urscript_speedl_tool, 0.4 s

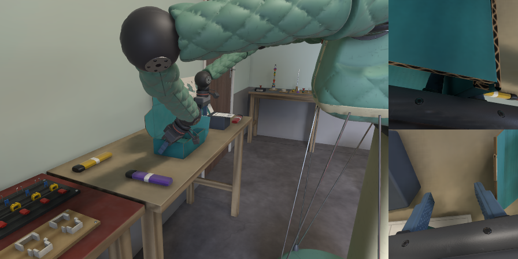R 46 342 1313, 0 100 0, -40 0 -92, 64. L -132 395 983, -55 80 24, -40 0 -92, 24. Base. Camera 1202, 0 30 96, 100 0 0

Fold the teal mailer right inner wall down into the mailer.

speedl(in_tool([0.001, 0.058, -0.012, -0.01, -0.01, 0.01]), a=5) # right
rq_move(107) # right
speedl(in_tool([0.001, -0.001, -0.002, 0.00, -0.01, 0.00]), a=5) # left
rq_move(249) # left
set_base([0.000, 0.000, 0.000])
